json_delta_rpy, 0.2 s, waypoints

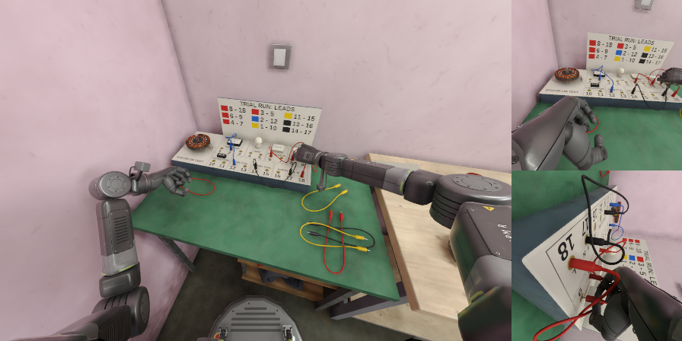R 687 -226 937, 79 -25 -56, 33 94 5, 0, tips 16 35 106, 19 56 108, 7 45 63, -10 43 57, -22 42 52. L 460 230 989, 3 -66 -75, -100 -4 0, 11, tips 17 -28 106, 18 -66 108, 6 -44 74, -10 -40 66, -22 -39 60. Base. Head 0 45. Camera 75 0 1459, 70 0 -71, 0 -100 0

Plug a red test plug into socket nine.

{"right": {"position": {"x": -1.0, "y": -1.1, "z": -12.2}, "rotation": {"roll": -0.1, "pitch": 0.1, "yaw": 0.0}, "thumb": {"thumb_x": 4.8, "thumb_y": 24.1, "thumb_z": -16.3}, "index": {"index_x": 5.2, "index_y": -23.6, "index_z": -18.6}, "middle": {"middle_x": 0.0, "middle_y": -0.4, "middle_z": -0.2}, "ring": {"ring_x": 0.0, "ring_y": 0.0, "ring_z": -1.1}, "little": {"little_x": 0.7, "little_y": -0.1, "little_z": -0.4}}, "left": {"thumb": {"thumb_x": 0.0, "thumb_y": 0.1, "thumb_z": 0.0}, "index": {"index_x": -0.2, "index_y": 0.5, "index_z": 0.1}, "middle": {"middle_x": 0.0, "middle_y": -0.1, "middle_z": 0.1}, "ring": {"ring_x": -0.1, "ring_y": 0.1, "ring_z": 0.5}, "little": {"little_x": 0.4, "little_y": 0.7, "little_z": 0.0}}, "head": {"pan": -0.1, "tilt": 0.0}}
